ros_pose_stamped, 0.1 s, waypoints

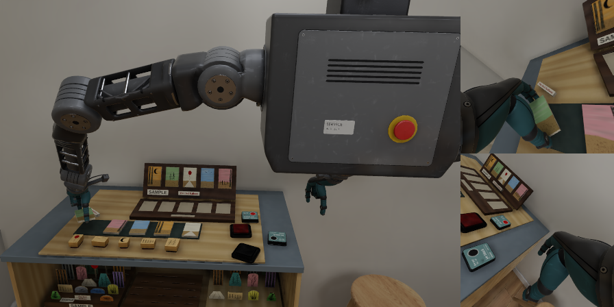R 394 -60 123, -1 0 -100, 94 34 -1, 53, tips 15 0 124, 15 93 125, 6 44 74, -10 40 66. L 374 754 69, 0 0 -100, -83 -56 0, 80, tips 15 1 125, 24 -94 126, 6 -94 126, -10 -42 57. Base. Camera -620 209 652, 95 3 -33, 4 -100 2
right_pose: {position: {x: 0.3935, y: -0.0602, z: 0.1227}, orientation: {x: -0.576, y: -0.817, z: 0.002, w: 0.006}}
right_gripper: {position: 0.0532}
right_thumb: {thumb_x: 0.0152, thumb_y: 0.0002, thumb_z: 0.1245}
right_index: {index_x: 0.0152, index_y: 0.0933, index_z: 0.1253}
right_middle: {middle_x: 0.0063, middle_y: 0.0436, middle_z: 0.0745}
right_ring: {ring_x: -0.0100, ring_y: 0.0405, ring_z: 0.0664}
left_pose: {position: {x: 0.3736, y: 0.7538, z: 0.0686}, orientation: {x: 0.883, y: -0.469, z: -0.001, w: 0.001}}
left_gripper: {position: 0.0801}
left_thumb: {thumb_x: 0.0150, thumb_y: 0.0007, thumb_z: 0.1247}
left_index: {index_x: 0.0235, index_y: -0.0944, index_z: 0.1256}
left_middle: {middle_x: 0.0065, middle_y: -0.0944, middle_z: 0.1256}
left_ring: {ring_x: -0.0103, ring_y: -0.0424, ring_z: 0.0567}
base: {forward: 0.0000, left: 0.0000, turn_left: 0.000}

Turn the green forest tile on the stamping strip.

right_pose: {position: {x: 0.3937, y: -0.0601, z: 0.1227}, orientation: {x: -0.576, y: -0.817, z: 0.002, w: 0.006}}
right_gripper: {position: 0.0533}
right_thumb: {thumb_x: 0.0151, thumb_y: -0.0001, thumb_z: 0.1245}
right_middle: {middle_x: 0.0063, middle_y: 0.0444, middle_z: 0.0743}
right_ring: {ring_x: -0.0100, ring_y: 0.0406, ring_z: 0.0664}
left_pose: {position: {x: 0.3735, y: 0.7531, z: 0.0682}, orientation: {x: 0.855, y: -0.518, z: -0.002, w: 0.001}}
left_gripper: {position: 0.0650}
left_thumb: {thumb_x: 0.0150, thumb_y: -0.0087, thumb_z: 0.1255}
left_index: {index_x: 0.0239, index_y: -0.0903, index_z: 0.1259}
left_middle: {middle_x: 0.0065, middle_y: -0.0908, middle_z: 0.1257}
left_ring: {ring_x: -0.0103, ring_y: -0.0425, ring_z: 0.0566}
